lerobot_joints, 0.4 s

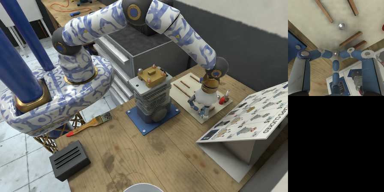R joints 47 60 -5 68 5 52 14, 433 -451 28, 0 0 -100, 38 -92 0, 22, tips 0 -19 132, 17 9 132, -16 9 132. Torso joints 578. Base. Camera -11 -678 622, 36 58 -73, 82 -57 -4
{"j1.pos": 47.4, "j2.pos": 60.4, "j3.pos": -5.2, "j4.pos": 68.5, "j5.pos": 5.5, "j6.pos": 51.5, "j7.pos": 14.3, "grip.pos": 15, "thumb_x.pos": 0.0, "thumb_y.pos": -18.7, "thumb_z.pos": 132.5, "index_x.pos": 16.9, "index_y.pos": 9.4, "index_z.pos": 132.4, "middle_x.pos": -15.9, "middle_y.pos": 9.1, "middle_z.pos": 132.5, "t1.pos": 578.0, "forward.pos": 0.0, "left.pos": 0.0, "turn_left.pos": 0.0}

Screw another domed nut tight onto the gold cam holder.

{"j1.pos": 47.4, "j2.pos": 62.2, "j3.pos": -5.1, "j4.pos": 68.1, "j5.pos": 5.6, "j6.pos": 50.0, "j7.pos": 14.2, "grip.pos": 15, "thumb_x.pos": 0.0, "thumb_y.pos": -18.4, "thumb_z.pos": 132.4, "index_x.pos": 16.9, "index_y.pos": 9.5, "index_z.pos": 132.3, "middle_x.pos": -15.3, "middle_y.pos": 9.0, "middle_z.pos": 132.4, "t1.pos": 578.0, "forward.pos": 0.0, "left.pos": 0.0, "turn_left.pos": 0.0}
